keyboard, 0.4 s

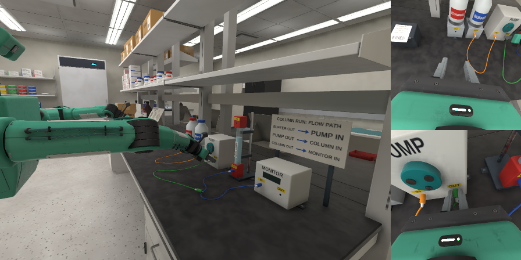R 103 340 961, 71 58 41, 50 0 -86, 13. L -359 200 1179, 79 53 29, 35 0 -94, 43. Base. Camera 1293, 0 18 98, 100 -2 0

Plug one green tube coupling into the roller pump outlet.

R> w1 z15
